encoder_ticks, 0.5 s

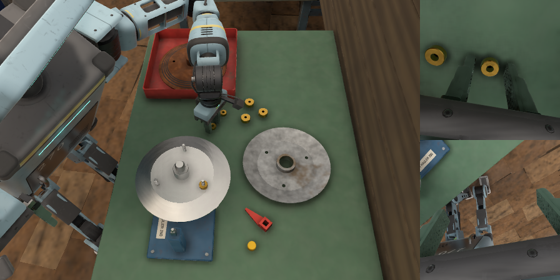R joints 20 136 45 115 -38 91 -131, 354 -247 355, 0 0 -100, 0 -100 0, 110. L joints 109 75 -90 134 -100 83 56, 368 315 15, 0 -1 -100, -6 -100 1, 37. Torso joints 356. Base. Camera 712 -210 882, -31 45 -84, 87 49 -6
2278,3596,2560,3359,1620,3084,560,110,3284,2896,1020,3568,906,2992,2689,37,356,0,0,2048

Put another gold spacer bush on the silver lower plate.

2278,3596,2560,3359,1620,3084,560,110,3284,2896,1020,3567,907,2993,2688,0,356,0,0,2048
